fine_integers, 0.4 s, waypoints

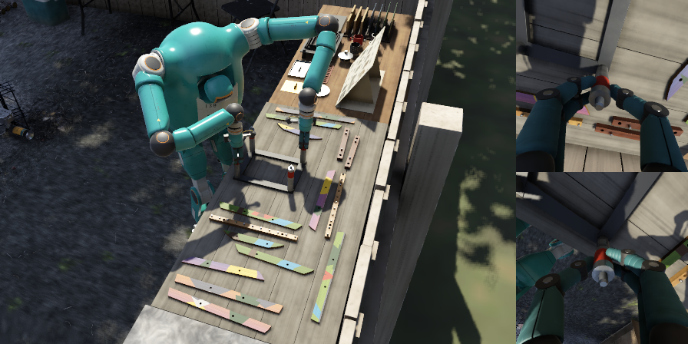R 328 -46 831, -1 -3 -100, 95 -31 0, 13, tips 0 -17 145, 12 13 146, -12 15 146. L 420 239 834, 1 -4 -100, -73 68 -3, 14, tips 0 16 144, 12 -16 146, -12 -14 145. Base. Camera 1601 -770 2134, -61 40 -69, 56 82 -2
32826,-4608,83071,25278,18353,-397,1338,0,-1652,14474,1151,1319,14569,-1151,1475,14610,42015,23863,83379,12517,-28756,590,1387,0,1599,14414,1152,-1553,14568,-1151,-1443,14545,0,0,0

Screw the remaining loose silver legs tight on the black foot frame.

32919,-4704,83168,25334,18262,-437,0,0,1446,12765,1151,-781,13574,-1152,-920,13417,42049,23727,83530,13025,-28520,652,2034,0,1969,14458,1151,-1928,14598,-1152,-1815,14579,2,-24,0
